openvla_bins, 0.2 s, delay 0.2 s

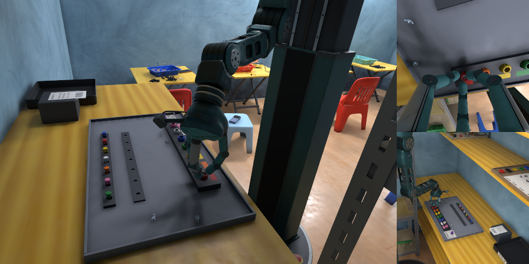R 7 82 581, -5 89 46, 39 -41 83, 16, tips 0 -16 152, 14 8 153, -14 8 153. Base. Camera 394, 5 -89 -46

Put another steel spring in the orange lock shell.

106 140 103 128 134 131 28 128 128 128 128 128 128 128 128 128 128 128 128
